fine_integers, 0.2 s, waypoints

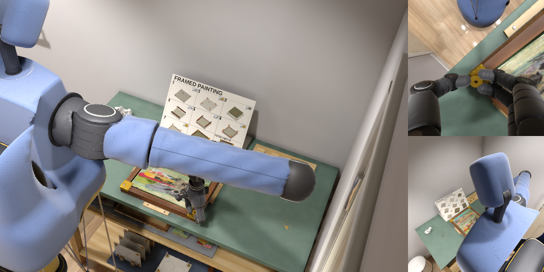R 375 -417 44, 0 0 -100, 70 71 0, 12, tips 0 -21 158, 15 13 159, -15 14 159. Base. Camera -646 -861 1571, 66 28 -70, 43 -90 5
37482,-41651,4377,11937,29049,-11,1196,0,-2095,15828,1517,1304,15938,-1517,1397,15926,0,0,0

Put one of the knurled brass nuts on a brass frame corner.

37658,-41709,4244,17954,25788,2,0,0,-1365,15478,1517,840,15745,-1517,818,15640,5,0,3
